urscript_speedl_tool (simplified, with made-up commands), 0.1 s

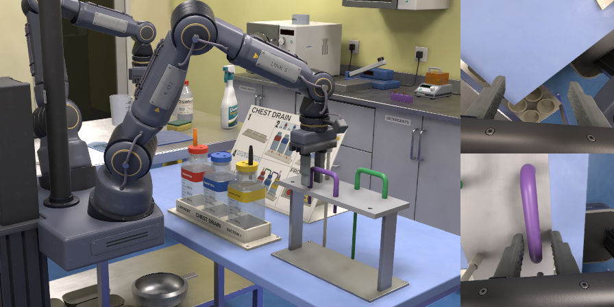R 195 460 1478, 0 100 0, -78 0 -63, 32. L -266 392 2038, 0 100 -1, -12 0 -99, 74. Base. Camera 1534, 0 26 97, 100 -1 0

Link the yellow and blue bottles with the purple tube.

right: speedl(in_tool([-0.008, 0.004, 0.000, 0.00, 0.00, 0.00]), a=5)
right: rq_move(182)
left: speedl(in_tool([0.000, 0.000, 0.000, 0.00, 0.00, 0.00]), a=5)
left: rq_move(83)
set_base([0.000, 0.000, 0.00])
